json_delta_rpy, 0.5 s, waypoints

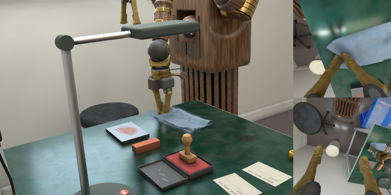R 429 33 1062, 0 0 -100, 0 100 0, 100. L 465 309 774, 0 3 -100, -10 99 3, 2. Camera 1015 1223 1169, -45 -84 -31, -87 49 -7

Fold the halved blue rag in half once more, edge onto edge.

{"right": {"position": {"x": 0.5, "y": 0.7, "z": -0.2}}, "left": {"position": {"x": -3.1, "y": 22.5, "z": 18.7}, "rotation": {"roll": 0.2, "pitch": 0.2, "yaw": 0.0}, "grip": 0.00}}
